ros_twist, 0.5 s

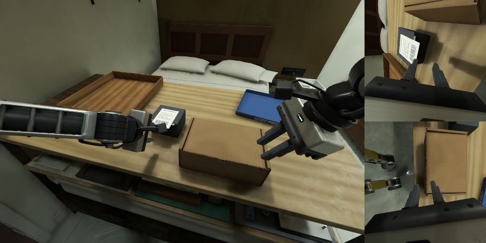R 373 -183 1020, 21 36 -91, 98 -4 21, 28. L 518 117 929, 69 -21 -70, -67 18 -72, 38. Base. Head 2 39. Camera 126 2 1292, 78 2 -62, 3 -100 0

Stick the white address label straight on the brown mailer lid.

right_twist: {linear: {x: 0.000, y: 0.000, z: 0.000}, angular: {x: 0.00, y: 0.00, z: 0.00}}
right_gripper: {position: 0.028}
left_twist: {linear: {x: 0.032, y: -0.016, z: -0.021}, angular: {x: 0.01, y: -0.05, z: -0.03}}
left_gripper: {position: 0.038}
cmd_vel: {linear: {x: 0.000, y: 0.000}, angular: {z: 0.000}}
head: {pan: 0.00, tilt: 0.00}
